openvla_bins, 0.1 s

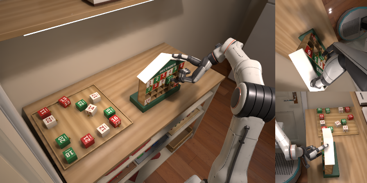R 202 -125 1018, -93 -15 34, 4 88 48, 82, tips 23 -5 176, 19 135 177, 9 62 105, -14 57 94, -30 56 85. Base. Camera 852, 6 -71 -71

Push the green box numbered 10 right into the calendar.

127 127 129 132 126 132 121 128 129 128 129 127 128 128 128 128 128 128 128 128 128 128 128 128 128
